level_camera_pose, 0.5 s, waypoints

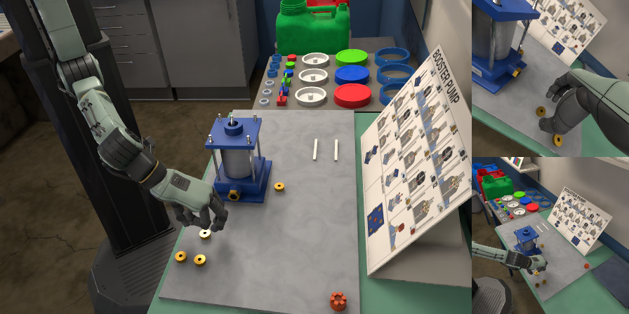R -170 679 639, 0 100 1, 98 0 -19, 51, tips 20 21 148, 31 91 150, 8 91 149, -13 48 80. Base. Camera 1548, -8 61 79, 99 13 0
R457670410500600501598500481051t500500500i500500500m500500500r500500500 B500500500

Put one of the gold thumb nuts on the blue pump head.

R457678410500600500598500481037t500507500i500493500m500493500
